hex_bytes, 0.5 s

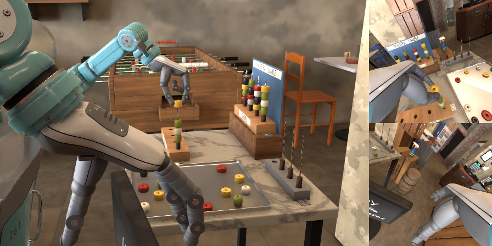R -56 216 319, 0 100 0, 100 0 9, 96, tips 15 -12 123, 21 106 124, 4 106 125. L -20 267 1031, 12 93 -35, -94 0 -33, 10, tips 16 -28 124, 16 -60 125, 7 -45 64. Base. Camera 447, 0 31 95, 100 1 0

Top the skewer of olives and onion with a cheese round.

800800800800800800000800800800800800800800800800785803943800800800FFF800800800800800800800800800800800800
